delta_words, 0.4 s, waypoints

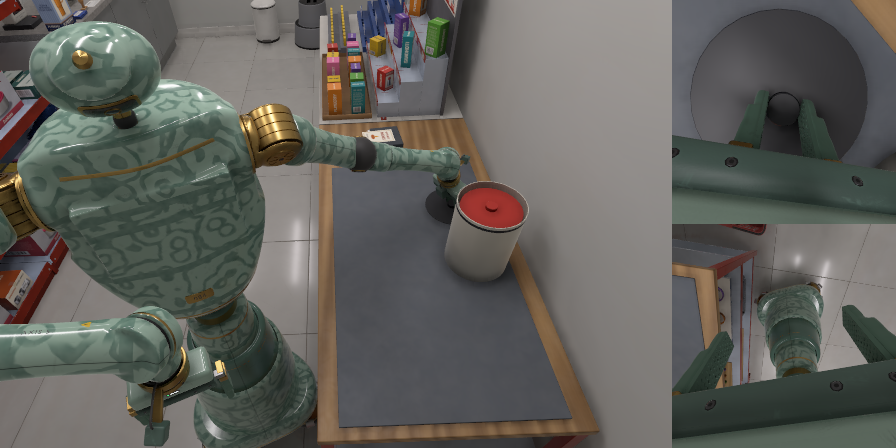R -258 673 245, 0 100 0, -92 0 -39, 110. L 353 954 992, 29 94 18, 51 0 -86, 31. Base. Camera 982, -3 72 69, 100 4 0

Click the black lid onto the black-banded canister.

R right 0 L right 3 up 149 near 17 cw 2 close 10 B500500500
